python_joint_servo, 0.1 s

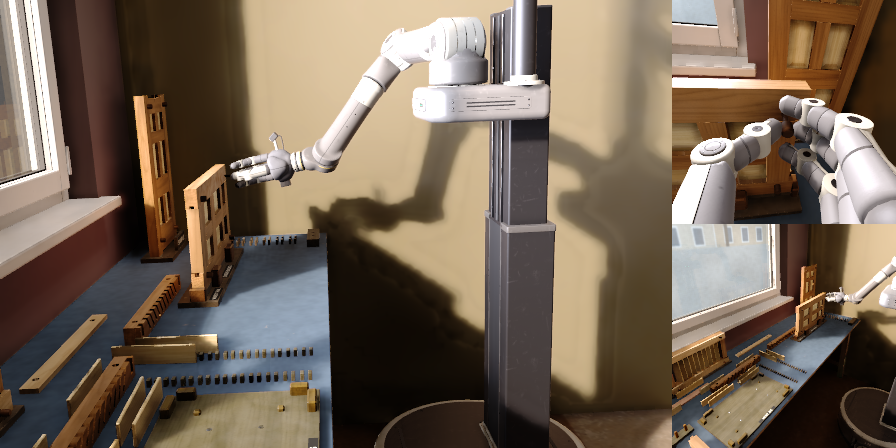R joints 80 85 40 104 115 56 -136, 663 -344 260, 97 -14 -19, -14 -99 2, 10, tips 0 -14 175, 30 4 176, 0 19 178, -30 5 176. Torso joints 984. Base. Camera 423 1704 529, -2 -98 -21, -100 3 -4
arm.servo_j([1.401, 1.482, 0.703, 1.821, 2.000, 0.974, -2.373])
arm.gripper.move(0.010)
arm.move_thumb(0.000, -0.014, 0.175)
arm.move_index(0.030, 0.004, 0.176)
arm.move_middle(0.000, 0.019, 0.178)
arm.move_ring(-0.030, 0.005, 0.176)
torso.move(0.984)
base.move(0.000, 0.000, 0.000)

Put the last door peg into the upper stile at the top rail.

arm.servo_j([1.393, 1.483, 0.704, 1.813, 2.005, 0.971, -2.370])
arm.gripper.move(0.000)
arm.move_thumb(0.000, -0.007, 0.173)
arm.move_middle(0.000, 0.007, 0.174)
arm.move_ring(-0.030, 0.005, 0.175)
